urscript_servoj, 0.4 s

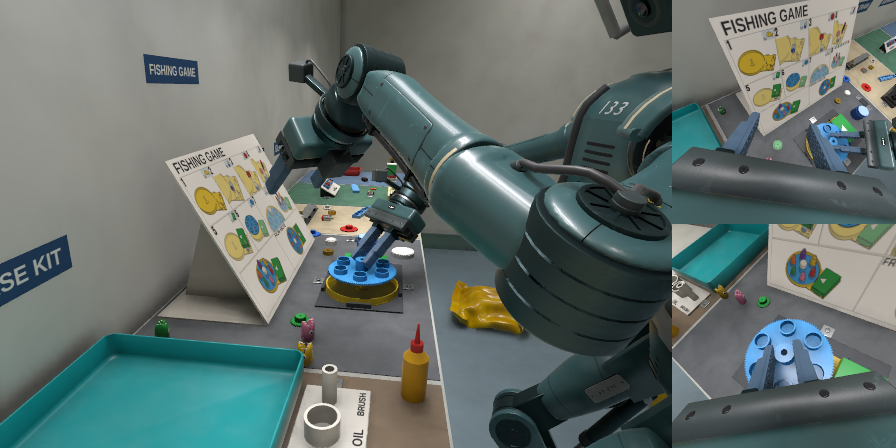R joints 66 30 -81 109 -132 50 29, 479 51 69, 43 61 -66, 82 -57 1, 25. L joints 74 63 -55 114 -102 66 17, 532 225 242, 63 -38 -67, -52 -85 -1, 66. Torso joints 310. Base. Camera 253 786 374, 34 -89 -30, -93 -36 1
servoj([1.1569, 0.5179, -1.4140, 1.9093, -2.3076, 0.8667, 0.5096]) # right
rq_move(197) # right
servoj([1.2868, 1.1074, -0.9566, 1.9854, -1.7844, 1.1526, 0.2938]) # left
rq_move(102) # left
set_torso([0.310])
set_base([0.000, 0.000, 0.0000])

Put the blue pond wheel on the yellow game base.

servoj([1.1485, 0.5229, -1.4150, 1.9031, -2.3030, 0.8529, 0.5020]) # right
rq_move(221) # right
set_base([0.000, 0.000, -0.0001])
